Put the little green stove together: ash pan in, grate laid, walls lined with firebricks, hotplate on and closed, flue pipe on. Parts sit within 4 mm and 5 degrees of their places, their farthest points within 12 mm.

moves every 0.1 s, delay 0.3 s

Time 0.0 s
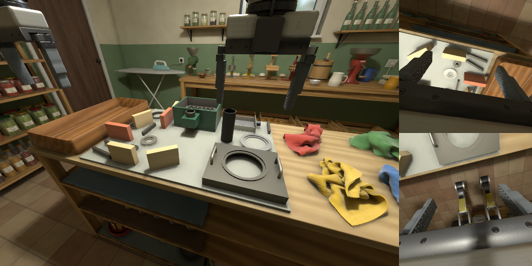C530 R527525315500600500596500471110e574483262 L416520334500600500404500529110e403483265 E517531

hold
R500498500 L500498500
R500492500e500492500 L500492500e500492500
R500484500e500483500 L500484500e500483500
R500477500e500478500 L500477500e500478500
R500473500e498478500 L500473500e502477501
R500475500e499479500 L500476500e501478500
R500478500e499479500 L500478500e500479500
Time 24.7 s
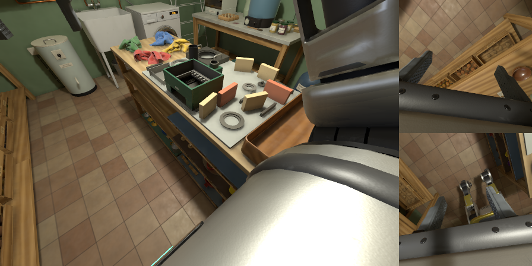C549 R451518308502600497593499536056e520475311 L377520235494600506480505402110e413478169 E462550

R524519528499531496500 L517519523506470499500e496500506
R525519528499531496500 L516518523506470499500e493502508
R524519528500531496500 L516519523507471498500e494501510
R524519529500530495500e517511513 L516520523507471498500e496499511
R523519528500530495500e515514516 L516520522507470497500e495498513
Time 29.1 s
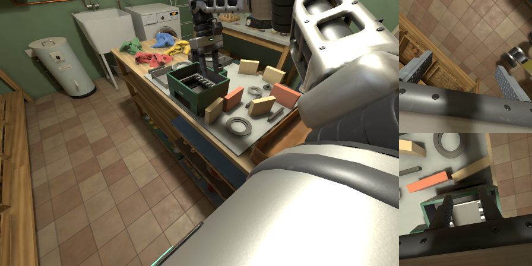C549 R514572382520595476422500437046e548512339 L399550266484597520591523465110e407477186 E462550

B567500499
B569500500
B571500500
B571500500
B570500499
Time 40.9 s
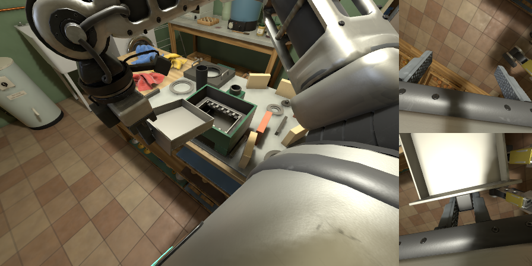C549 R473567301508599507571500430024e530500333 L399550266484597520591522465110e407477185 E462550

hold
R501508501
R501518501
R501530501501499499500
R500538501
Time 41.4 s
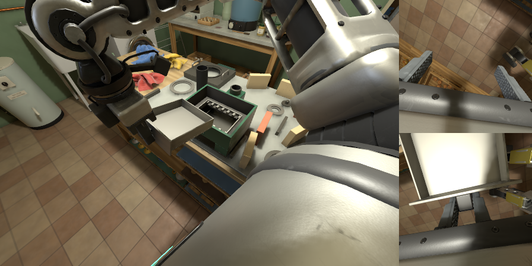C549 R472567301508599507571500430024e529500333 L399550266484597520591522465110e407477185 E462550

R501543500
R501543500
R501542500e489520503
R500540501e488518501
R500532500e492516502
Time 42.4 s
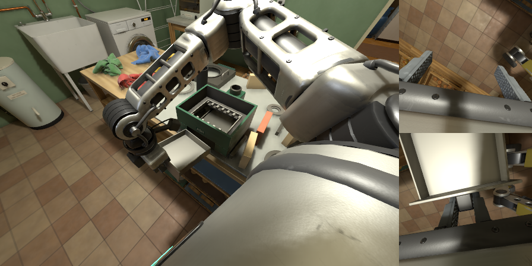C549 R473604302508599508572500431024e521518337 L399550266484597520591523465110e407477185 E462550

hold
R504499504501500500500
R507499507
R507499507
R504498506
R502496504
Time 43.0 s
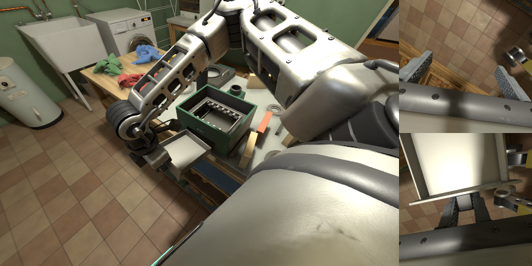C549 R474604303507599508572500431024e522519337 L399550266484597520591522465110e407477185 E462550

R501495504
R500496505
R500498507
R501501506
R503503506
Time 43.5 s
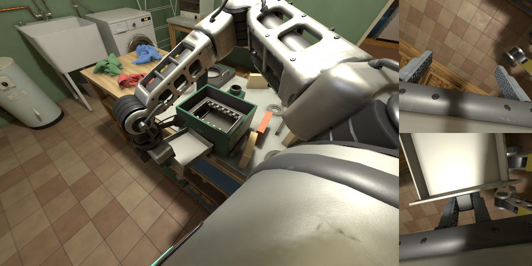C549 R475603305507599508572500431024e525518338 L399550266484597520591522465110e407477185 E462550

R507504506502497499500
R511504507503496498500
R513504508503495498500
R515504509503495497500
R516506510504495497500
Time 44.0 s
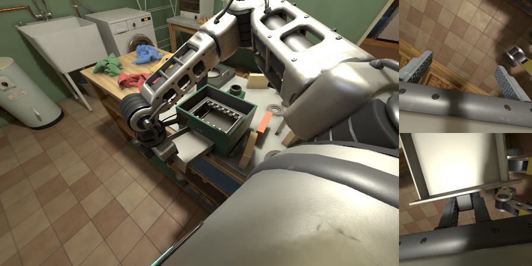C549 R478605309508599508572500431024e528519339 L399550266484597520591522465110e407477185 E462550

R517508511505495496500
R516508514506497496500e504498501
R516506518505499496500e507498501
R517504520504500496500e512499502
R517503521503500497500e518504503
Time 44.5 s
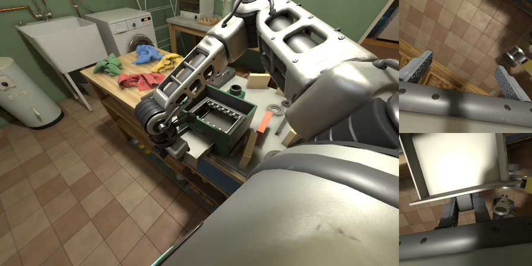C549 R485608313511598514577500437024e531519340 L399550266484597520591522465110e407477185 E462550

R517502521503500498500e525509504
R516502520e526512503
R515502518503500498500e522511502
R514503517503501497500e516507501
R511503514503501497500
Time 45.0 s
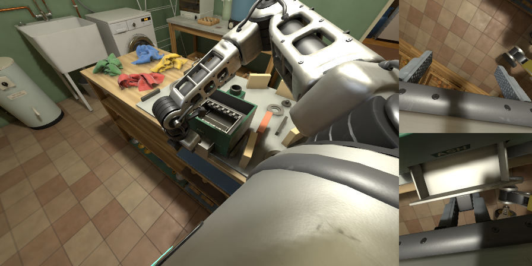C549 R495611324516597520578500438024e540521341 L399550266484597520591522465110e407477185 E462550

R508503511503500497500
R506501508
R506500506502500499500e508505500
Re505505500
hold
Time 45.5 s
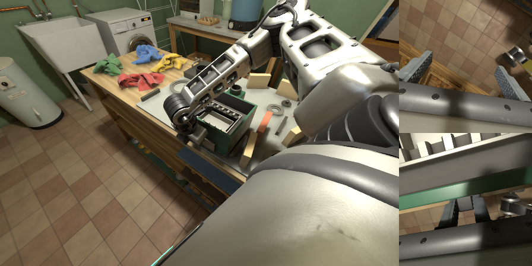C549 R500613332519595524578500437024e548525341 L399550266484597520591522465110e407477185 E462550

hold
R502501502499501501516
hold
hold
hold
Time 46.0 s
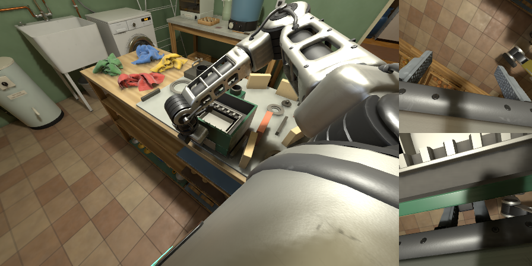C549 R501613333520595525578500438026e549526341 L399550266484597520591522465110e407477185 E462550

R501495500
R499486498
R496472494
R492459490
R493452492500502501500
R498449498500504502500e513476495
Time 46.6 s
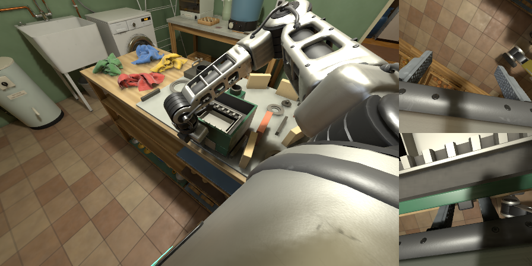C549 R501611333520595525578500437040e550525341 L399550266484597520591522465110e407477185 E462550

R506454509500507503492e524479493
R514464522501511505500e534488491
R522477533502514506500
R528488541502515506500
R533497542502515506500
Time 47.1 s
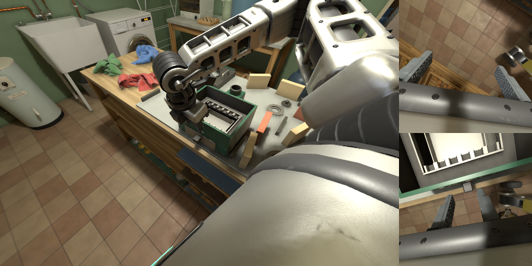C549 R499589331518595524575502434040e556514339 L399550266484597520591522465110e407477186 E462550

R537501539502516506500
R541502535502518507500
R545502530502519507500
R548502525502519507500
R549502520502519507500
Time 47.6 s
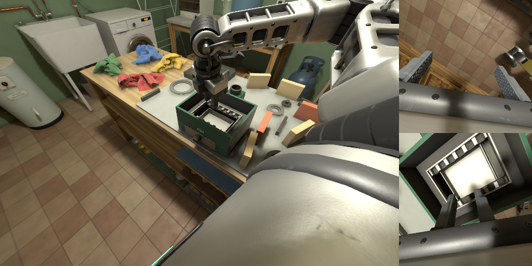C549 R515580351513597523552513415032e579519332 L399550266484597520591522465110e407477185 E462550

R551502517502519507500
R552503514501518507500
R552502511500518507500
R553502509500519507500e520524468
R553502508500519507500
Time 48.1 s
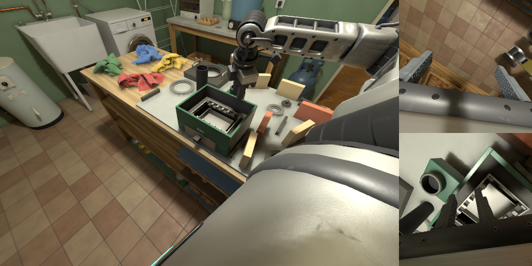C549 R541581364508597522517520404032e600530317 L399550266484597520591522465110e407477185 E462550

R553503506500519506500
R554503504500519506500
R554502504500518506500e507515479
R553502505499518506500e504514484
R553502505499519507500
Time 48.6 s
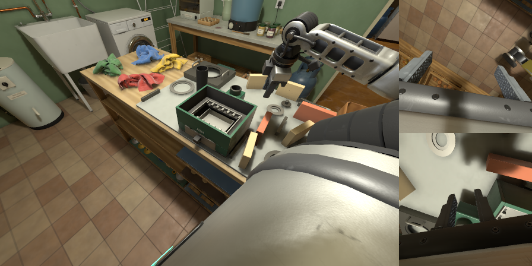C549 R570583369502598520480520404032e610542300 L399550266484597520591522465110e407477185 E462550

R554501504499519507500
R554502504498519506500
R553503504498518506500e499501502
R553504505498518506500e497501507
R552509506498518505500
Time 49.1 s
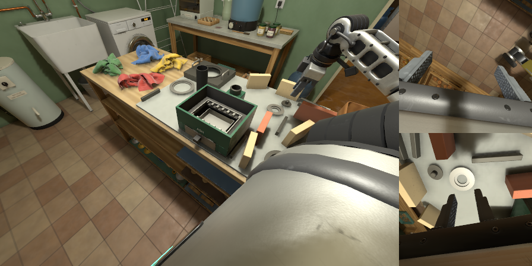C549 R596584371496598519449514415032e613547292 L399550266484597520591522465110e407477185 E462550

R549516508498518505500
R540526509498515504500
R528536510499512503500
R517537510500508502500
R507530508e491504514
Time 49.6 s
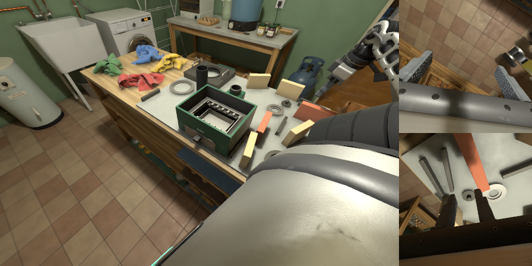C549 R627588374490598517421502439032e612545296 L399550266484597520591522465110e407477185 E462550

R501518505500501499500
R500508502
hold
hold
hold
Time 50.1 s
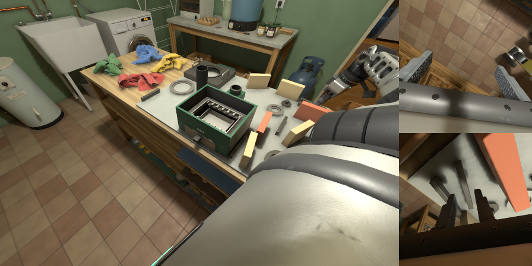C549 R635604377488598517414498450032e607545305 L399550266484597520591522465110e407477185 E462550

hold
R498505503501499500500
R496510505
R495513505501499499500
R496514505
R497514503
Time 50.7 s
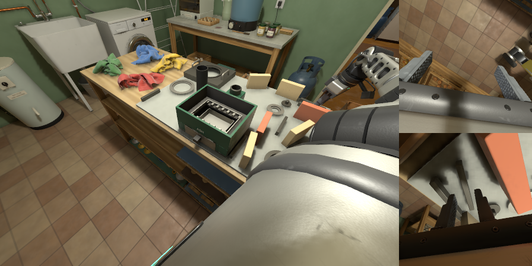C549 R635605378489598517414499450032e607545305 L399550266484597520591522465110e407477185 E462550

R499511503
hold
hold
R500500500
R500500500500500500468
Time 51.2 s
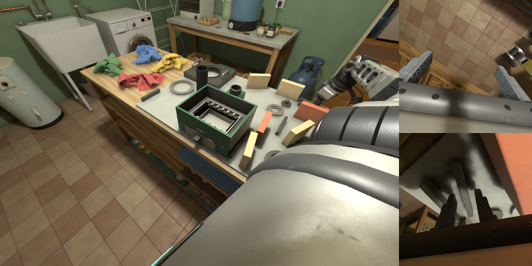C549 R633612380489598518414500449032e605546307 L399550266484597520591522465110e407477185 E462550

R500500500
hold
hold
hold
hold
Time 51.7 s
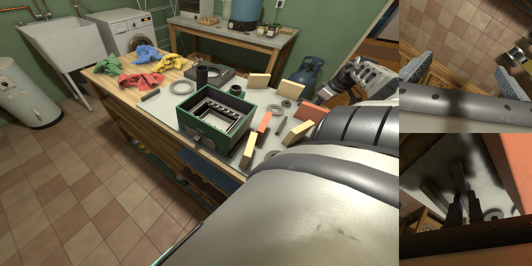C549 R633613380489598518414500449011e605546308 L399550266484597520591522465110e407477185 E462550

R500490500
R499478500
R495463500500498500500
R491453498500496499500
R483450496499491499500e507496488
R474454493499487498500e506502489
R464464492499483498500
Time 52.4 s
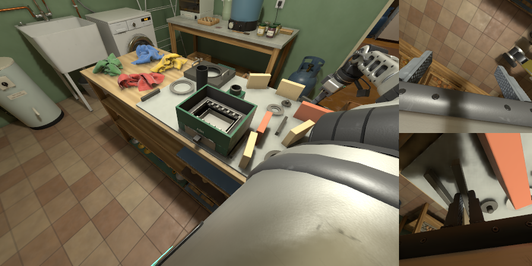C549 R632602380489598518415500447011e607544305 L399550266484597520591522465110e407477185 E462550

R458474489499479498500
R454484489498477498500
R453492489498477498500e501504496
R453496489498477499500e500504497
R454497489499477500500e499503501
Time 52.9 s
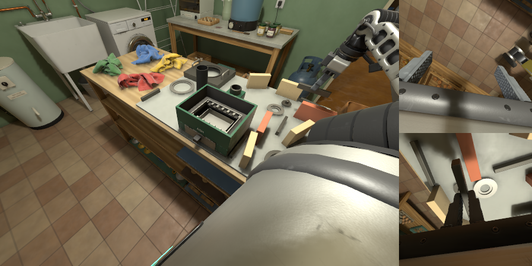C549 R617583376489598514431502428011e611543299 L399550266484597520591522465110e407477185 E462550

R454497489499477500500
R453497489498478500500
R453497489498478500500
R454496489498477500500
R454496489499477501500e495496511
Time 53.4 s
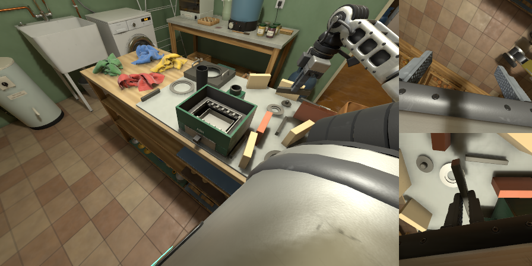C549 R591580370489599505471502404011e611544298 L399550266484597520591523465110e407477185 E462550

R454497489499477501500
R454497489499478501500
R455497488498478501500
R455496489498478502500
R455496489499478503500
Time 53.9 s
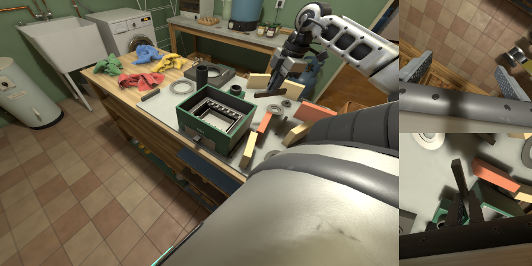C549 R568579364488599499508500400011e609541303 L399550266484597520591523465110e407477185 E462550

R455497489499478503500
R455498489499478503500
R455501489499478503500
R456505490499478503500
R462513491499481503500
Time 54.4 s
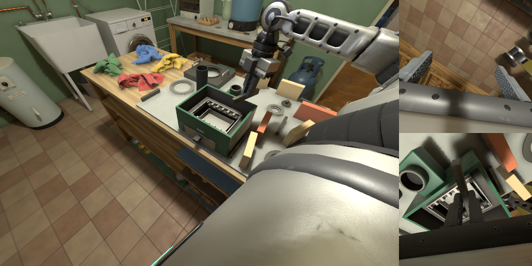C549 R544578358487599491548498412011e603532314 L399550266484597520591523465110e407477185 E462550

R470520492499485503500e481489515
R482523495500491502500
R493520499
R500513500
hold
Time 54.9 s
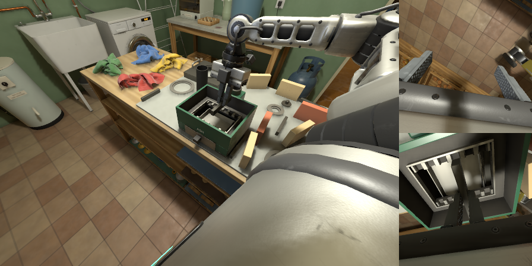C549 R522585352487598484577499437011e592525324 L399550266484597520591522465110e407477185 E462550

hold
hold
R500505500499500500500
R500512499
R500515499
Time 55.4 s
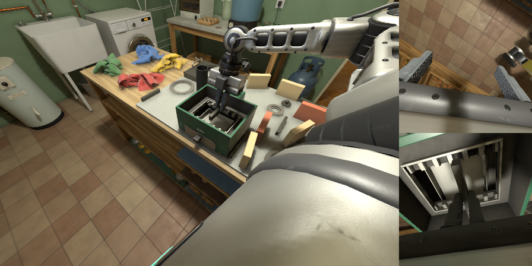C549 R521589352487598484578500437011e590525326 L399550266484597520591523465110e407477185 E462550

R500514500
R500512500
R501508500
R501504500
hold
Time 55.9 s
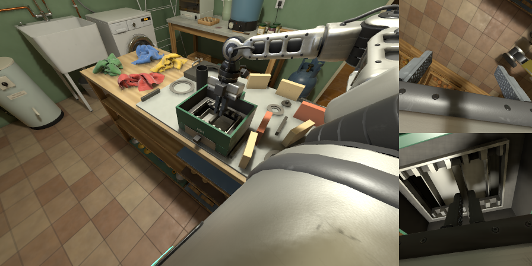C549 R521596352487598483578500437011e589525326 L399550266484597520591522465110e407477185 E462550

hold
hold
R500500500500500500510
R499500500500500500508
hold
R500500500
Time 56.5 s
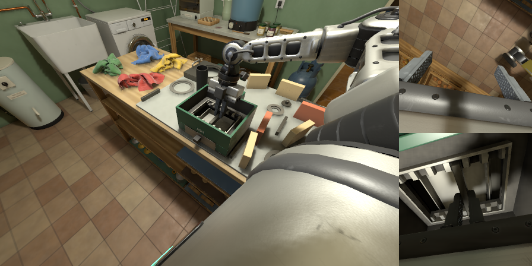C549 R521598352487598483578500437011e589526327 L399550266484597520591522465110e407477185 E462550

R501495501
R503485502
R508475505500502500500
R517467509501505498500
R528469513501510496506
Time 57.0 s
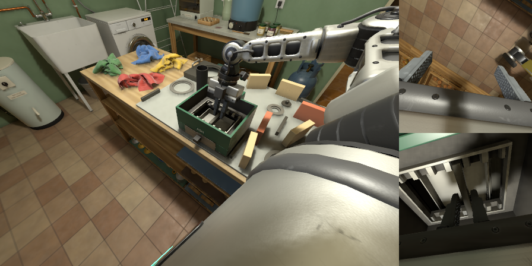C549 R521597352487598483578500437019e589526327 L399550266484597520591522465110e407477185 E462550

R540477515501516494500
R548488515502520493500
R551497515503522493500
R552503514503523493500
R553506514503523493500
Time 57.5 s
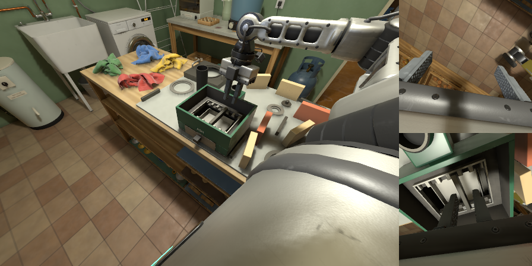C549 R530583357489598486571498429025e596527321 L399550266484597520591522465110e407477185 E462550

R553507514504523493500
R552507514505523493500
R552507514505523494500e510512483
R552508514505523495500e508510486
R552508514506523495500e507510486
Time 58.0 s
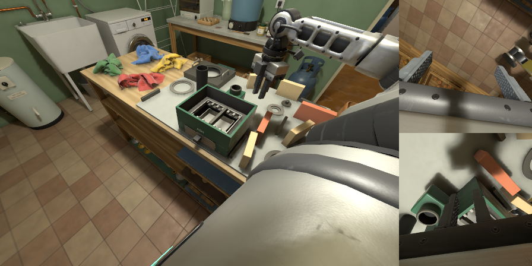C549 R561583365498600495531496405025e605534310 L399550266484597520591522465110e407477185 E462550

R552507514507524495500
R551507514507524496500
R552507514507523496500
R552507514508522497500
R552507514508522497500e501504496
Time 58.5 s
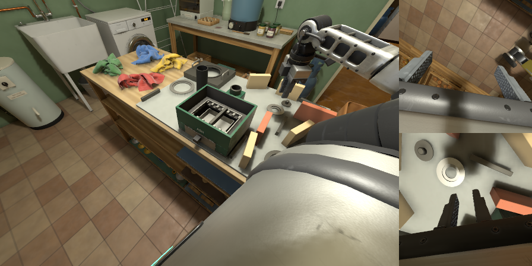C549 R586587372506600503492504400025e609540303 L399550266484597520591522465110e407477185 E462550

R551508514508523498500e499503501
R550510515509522498500e498501504
R548515515509520498500e497497508
R543520515508517499500e494496513
R533522513506513499500e492496515
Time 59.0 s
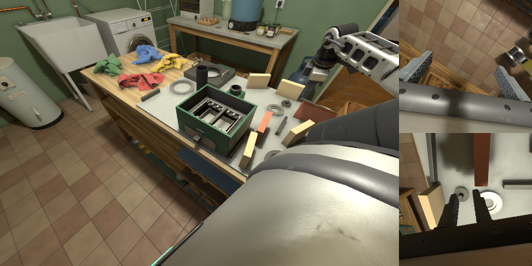C549 R614591379515598512452518414025e610540301 L399550266484597520591522465110e407477185 E462550

R520520510504507499500
R510514506
R503506503501500500500
hold
hold
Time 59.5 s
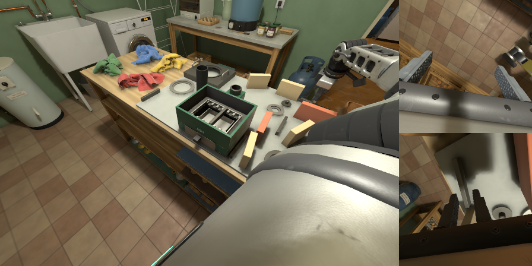C549 R637601386522596519428529437025e607539307 L399550266484597520591523465110e407477185 E462550

hold
R502508502
R503516504e492489515
R504519505e486486521
R505519504e481489524
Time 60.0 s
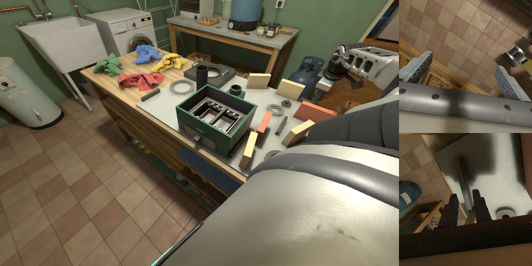C549 R638603387522596520428529437025e606538308 L399550266484597520591522465110e407477185 E462550

R505516504500501500500e480495523
R503514504
R501509503501500500500
R500504501
hold
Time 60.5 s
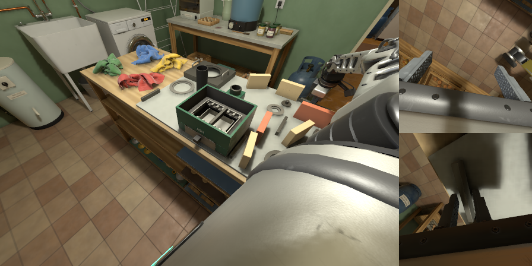C549 R641612389522596519428529437025e599533318 L399550266484597520591522465110e407477186 E462550

R499500500499500500474
hold
hold
hold
hold
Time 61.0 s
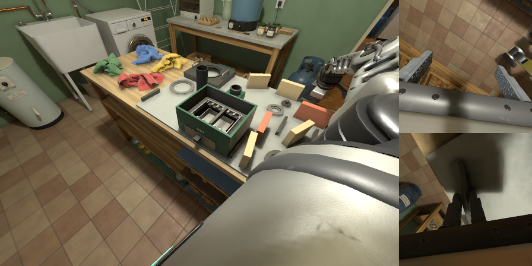C549 R641614390522596519428529437011e596534321 L399550266484597520591523465110e407477185 E462550

hold
R501490499
R500480499500500501500
R498471499
R497465499500499500500e519502478
R496460499500498499500e515501482 Le500498501
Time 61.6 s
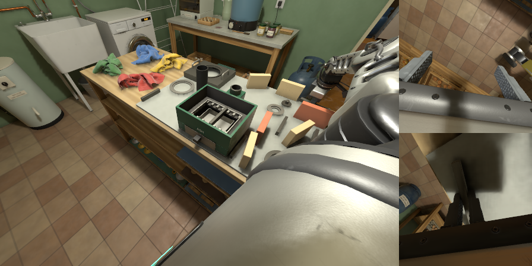C549 R641613389523596519428529437011e597533320 L399550266484597520591522465110e407477185 E462550

R492454497499496499500e513502484
R486451494498493499500
R476452492497490499500
R467459489495486499500
R458471486494482499500
